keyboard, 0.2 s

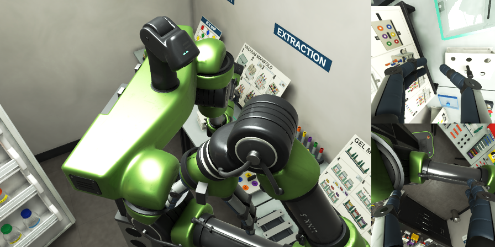R 6 512 284, 0 100 0, 95 0 -30, 126, tips 0 -75 146, 12 74 147, -12 74 147. L 163 1157 1300, 28 95 16, -95 29 -7, 25, tips 0 22 146, 12 -20 146, -12 -20 146. Base. Camera 2148, -5 71 70, 100 7 0

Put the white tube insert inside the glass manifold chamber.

L> a40 f12 w16 k3 e1 j3
